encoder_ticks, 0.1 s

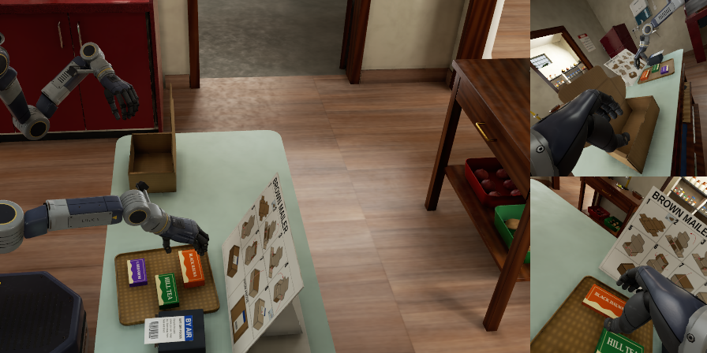R joints 54 76 -95 68 83 -40 9, 632 -296 836, 2 16 -99, 99 14 4, 68, tips 15 5 124, 21 88 125, 4 88 125, -12 89 121, -27 87 110. L joints 51 26 -16 97 75 -103 -53, 446 259 913, 18 -42 -89, -58 69 -44, 36, tips 15 -21 125, 21 -72 125, 4 -72 125, -13 -72 121, -28 -75 109. Torso joints 530. Base. Camera 643 -1589 2054, 12 79 -60, 99 -13 4
2663,2918,967,2822,2988,1589,2149,68,15,5,124,21,88,125,4,88,125,-12,89,121,-27,87,110,2634,2343,1867,3152,2899,873,1443,36,15,-21,125,21,-72,125,4,-72,125,-13,-72,121,-28,-75,109,530,0,0,2048

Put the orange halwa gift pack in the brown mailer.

2623,2874,968,2754,2979,1617,2120,68,15,5,124,21,88,125,4,88,125,-12,89,121,-28,91,108,2633,2343,1867,3151,2899,873,1443,36,15,-21,124,21,-72,125,4,-73,125,-13,-72,121,-28,-75,109,530,0,0,2048
